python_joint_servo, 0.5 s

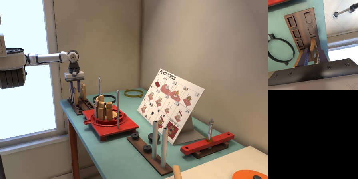R joints -96 88 88 113 92 93 74, 591 294 872, 0 2 -100, -100 2 0, 30. Torso joints 609. Base. Camera 228 -1065 1349, 48 82 -32, 87 -50 2
arm.servo_j([-1.677, 1.534, 1.530, 1.974, 1.604, 1.626, 1.298])
arm.gripper.move(0.030)
torso.move(0.609)
base.move(0.000, 0.000, 0.000)

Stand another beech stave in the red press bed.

arm.servo_j([-1.677, 1.534, 1.530, 1.975, 1.603, 1.626, 1.301])
arm.gripper.move(0.000)
